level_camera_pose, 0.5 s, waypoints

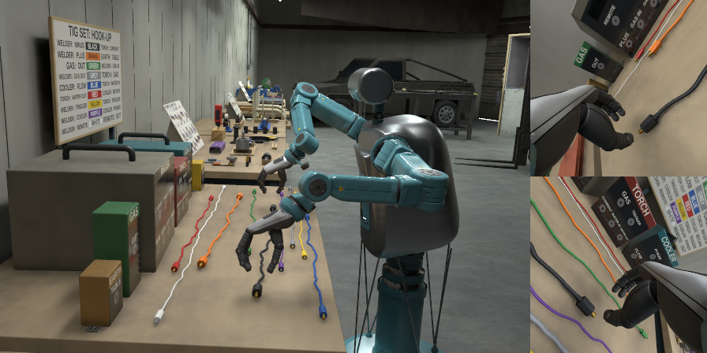R 36 445 1854, -7 96 26, -100 -8 3, 35, tips 15 21 124, 24 72 126, 6 72 125. L 0 446 1108, -8 96 -25, 100 8 -3, 35, tips 15 -22 124, 24 -72 126, 6 -72 125. Base. Camera 1324, 1 21 98, 100 -3 0
R509611713493596526400492503035t500500500i500500500m500500500 L500611527492596475600508497035t500500500i500500500m500500500 B500500500

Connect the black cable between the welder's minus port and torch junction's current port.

R510620710494596526400492505026t500508499i499495499m500496499 L499620532491596474600507493035t500501500m500501500
